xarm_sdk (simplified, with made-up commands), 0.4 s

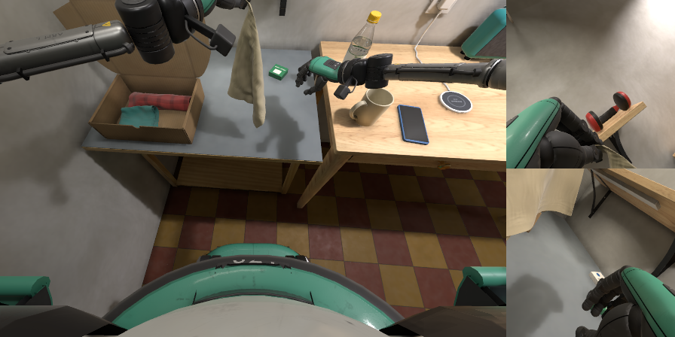R 656 -166 101, 28 28 -92, 65 65 39, 20, tips 15 30 125, 21 64 126, 4 64 125, -13 65 121, -28 67 109. L 596 21 359, 69 -39 -61, -53 31 -79, 0, tips 15 -42 126, 22 -52 126, 6 -47 126, -13 -47 122, -27 -49 110. Base. Head 0 55. Camera 129 0 543, 46 0 -89, 0 -100 0
right.set_servo_cartesian([656.1, -165.6, 100.8, 156.9, -0.1, 135.0])
right.set_gripper_position(175)
right.move_thumb(14.9, 29.5, 124.8)
right.move_index(20.7, 64.3, 125.5)
right.move_middle(4.3, 64.3, 125.1)
right.move_ring(-12.8, 64.6, 121.4)
right.move_little(-27.7, 66.9, 109.2)
left.set_servo_cartesian([596.3, 21.5, 359.1, -127.7, 0.1, -119.8])
left.set_gripper_position(0)
left.move_thumb(15.0, -41.6, 125.8)
left.move_index(22.4, -51.7, 126.1)
left.move_middle(5.5, -47.4, 125.6)
left.move_ring(-12.7, -46.6, 121.8)
left.move_little(-27.1, -49.1, 109.6)
base.move(0.0, 0.0, 0.0)
head.move(0.1, 55.0)

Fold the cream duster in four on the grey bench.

right.set_servo_cartesian([646.1, -156.4, 112.7, 157.6, -6.0, 134.7])
right.set_gripper_position(396)
right.move_thumb(14.8, 15.4, 124.8)
right.move_index(20.7, 77.7, 125.6)
right.move_middle(4.3, 78.1, 125.1)
right.move_ring(-12.8, 76.9, 121.4)
right.move_little(-27.2, 79.8, 109.2)
left.set_servo_cartesian([593.7, 27.7, 364.6, -128.7, 0.3, -127.1])
left.move_thumb(18.4, -76.1, 110.1)
left.move_index(18.7, -31.3, 117.0)
left.move_middle(4.4, -39.2, 120.8)
left.move_little(-27.0, -49.0, 109.6)
base.move(-0.1, 0.0, 0.0)
